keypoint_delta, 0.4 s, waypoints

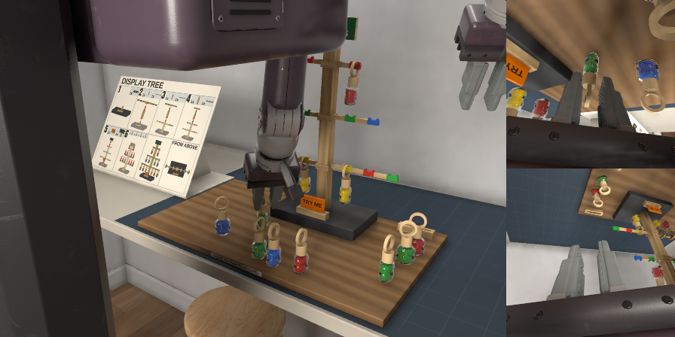R 302 105 593, 6 86 50, -99 -2 16, 21. L 20 348 817, -11 86 49, -98 -1 -21, 23. Base. Camera 432, 0 32 95, 100 1 0

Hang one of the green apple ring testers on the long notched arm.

R500500500 L499502501502500500502500500 B500500500
